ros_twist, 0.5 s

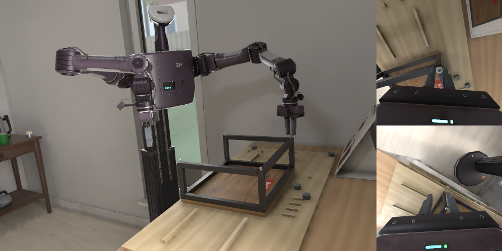R 411 -313 274, 0 0 -100, -85 52 0, 34. L 573 301 201, 0 0 -100, 100 1 0, 17. Base. Camera 1438 -838 564, -81 55 -21, 58 81 -9

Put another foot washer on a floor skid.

right_twist: {linear: {x: 0.000, y: 0.000, z: 0.000}, angular: {x: 0.00, y: 0.00, z: 0.00}}
right_gripper: {position: 0.034}
left_twist: {linear: {x: -0.001, y: 0.001, z: -0.010}, angular: {x: 0.00, y: 0.00, z: 0.00}}
left_gripper: {position: 0.016}
cmd_vel: {linear: {x: 0.000, y: 0.000}, angular: {z: 0.000}}
